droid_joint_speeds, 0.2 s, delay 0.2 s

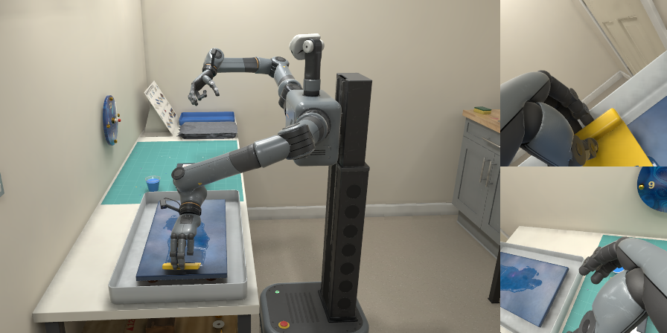R joints 106 107 -95 111 -35 59 -151, 457 -169 386, -32 72 -62, 94 17 -30, 78, tips 17 -1 123, 28 94 125, 6 94 125, -13 40 67. L joints 62 91 -80 87 -137 81 -70, 520 607 79, 5 34 -94, -8 -94 -34, 15, tips 17 -34 122, 25 -65 125, 6 -65 124, -14 -43 56. Torso joints 601. Base. Camera 396 1717 764, -6 -94 -34, -100 6 0

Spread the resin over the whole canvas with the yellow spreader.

[0.00, 0.00, 0.00, 0.00, 0.00, 0.00, 0.00, 0.18, 0.000, 0.000, 0.000, 0.000, 0.000, 0.000, 0.000, 0.000, 0.000, 0.000, 0.000, 0.000, 0.00, -0.01, 0.01, -0.04, -0.01, -0.03, -0.02, 1.00, 0.000, 0.000, 0.000, 0.000, 0.000, 0.000, 0.000, 0.000, 0.000, 0.000, 0.000, 0.000, 0.000, 0.000, 0.000, 0.00]
